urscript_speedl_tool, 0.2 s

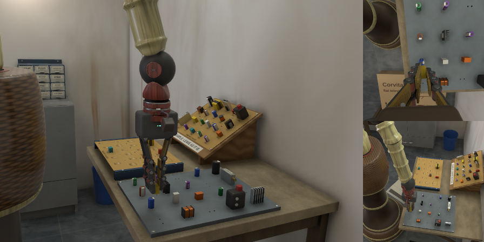R -51 339 769, 0 100 -1, 91 0 41, 11. Camera 412, 1 23 97, 100 -4 0

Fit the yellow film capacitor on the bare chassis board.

speedl(in_tool([0.272, 0.021, -0.044, 0.00, -0.01, 0.00]), a=5)
rq_move(255)
